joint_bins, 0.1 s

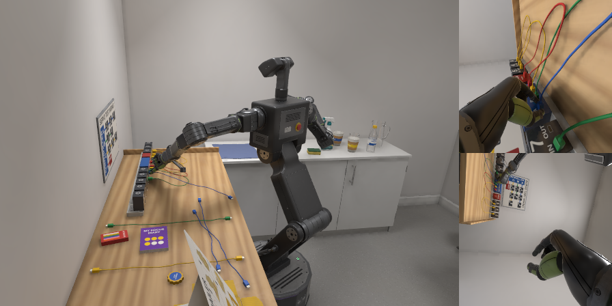R joints -13 43 53 119 125 -71 -104, 368 -365 328, 92 27 -27, -15 91 40, 7, tips 15 31 124, 15 63 126, 7 43 74, -10 40 66, -21 39 60. L joints 85 95 -120 105 -8 -14 33, 433 535 57, 49 57 -65, -73 68 4, 7, tips 18 -32 124, 16 -62 126, 7 -45 63, -10 -43 56, -22 -42 51. Torso joints 439. Base. Camera -1056 1314 781, 70 -63 -35, -66 -75 3

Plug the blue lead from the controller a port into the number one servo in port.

128 128 128 128 128 128 128 18 128 128 128 128 128 128 128 128 128 128 128 128 128 128 128 120 132 140 134 147 126 109 19 128 128 128 128 128 128 128 128 129 128 128 129 128 128 130 128 128 128 128
